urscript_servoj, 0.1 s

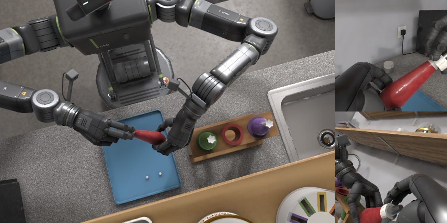R joints 156 45 -125 122 9 -9 131, 462 -5 1185, 35 67 -66, 52 44 73, 22, tips 13 27 124, 24 62 125, 6 65 125, -10 43 56, -22 42 50. L joints 105 53 -70 110 95 -51 52, 499 69 1111, -3 -65 -76, -92 32 -24, 30, tips 14 -26 123, 21 -73 125, 4 -70 126, -13 -60 124, -27 -60 109. Torso joints 200. Base. Camera 563 91 1913, -17 4 -99, 26 97 -1
servoj([2.7141, 0.7936, -2.1842, 2.1290, 0.1514, -0.1542, 2.2837]) # right
rq_move(198) # right
set_thumb([0.013, 0.027, 0.124]) # right
set_index([0.024, 0.062, 0.125]) # right
set_middle([0.006, 0.065, 0.125]) # right
set_ring([-0.010, 0.043, 0.056]) # right
set_little([-0.022, 0.042, 0.050]) # right
servoj([1.8335, 0.9184, -1.2167, 1.9215, 1.6552, -0.8881, 0.9122]) # left
rq_move(175) # left
set_thumb([0.014, -0.026, 0.123]) # left
set_index([0.021, -0.073, 0.125]) # left
set_middle([0.004, -0.070, 0.126]) # left
set_ring([-0.013, -0.060, 0.124]) # left
set_little([-0.027, -0.060, 0.109]) # left
set_torso([0.200])
set_base([0.000, 0.000, 0.0000])

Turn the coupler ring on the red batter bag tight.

servoj([2.7911, 0.7527, -2.2425, 2.1613, 0.2808, -0.2430, 2.3325]) # right
rq_move(241) # right
set_thumb([0.022, 0.042, 0.120]) # right
set_index([0.023, 0.058, 0.123]) # right
set_middle([0.006, 0.056, 0.122]) # right
set_ring([-0.010, 0.042, 0.056]) # right
set_little([-0.021, 0.042, 0.051]) # right
servoj([1.8337, 0.9209, -1.2168, 1.9265, 1.6471, -0.8823, 0.9204]) # left
rq_move(214) # left
set_thumb([0.018, -0.064, 0.108]) # left
set_index([0.020, -0.054, 0.120]) # left
set_middle([0.004, -0.056, 0.120]) # left
set_ring([-0.012, -0.055, 0.122]) # left
set_base([0.000, 0.000, -0.0003])
